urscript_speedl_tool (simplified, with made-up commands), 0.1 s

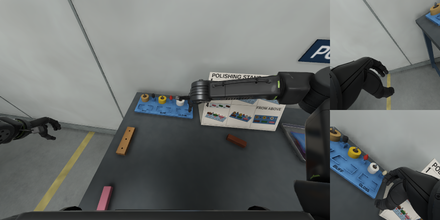R 132 419 403, 0 100 2, 19 -2 98, 46, tips 12 10 104, 20 68 105, 5 69 105, -9 34 55, -18 33 50. L -469 416 241, 0 100 0, 32 0 -95, 35, tips 12 -15 104, 20 -63 105, 5 -63 105, -8 -34 56, -18 -33 50. Base. Head 0 48. Camera 557, 0 74 67, 100 0 0

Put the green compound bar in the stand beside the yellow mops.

right: speedl(in_tool([-0.138, -0.174, 0.000, 0.06, -0.02, -0.12]), a=5)
right: rq_move(111)
right: set_thumb([0.000, 0.000, 0.000])
right: set_index([0.000, 0.000, 0.000])
right: set_middle([0.000, 0.000, 0.000])
right: set_ring([0.000, 0.000, 0.000])
right: set_little([0.000, 0.000, 0.000])
left: speedl(in_tool([0.000, 0.000, 0.000, 0.00, 0.00, 0.00]), a=5)
left: rq_move(144)
left: set_thumb([0.000, 0.000, 0.000])
left: set_index([0.000, 0.000, 0.000])
left: set_middle([0.000, 0.000, 0.000])
left: set_ring([0.000, 0.000, 0.000])
left: set_little([0.000, 0.000, 0.000])
set_base([0.000, 0.000, 0.00])
set_head([0.00, 0.00])
